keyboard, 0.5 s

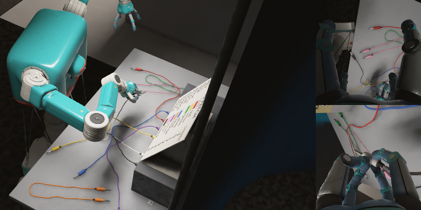R 72 1364 1276, 59 71 39, -81 49 32, 8, tips 0 -6 119, 17 0 123, 0 15 123, -5 0 118. L -7 1215 1646, 16 99 -3, 81 -12 58, 126, tips 0 73 123, 73 0 123, 0 -73 123, -72 0 123. Base. Camera 1513, 10 74 66, 99 -13 0

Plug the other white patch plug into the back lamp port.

R> d34 r16 s34 e31 j1 x8
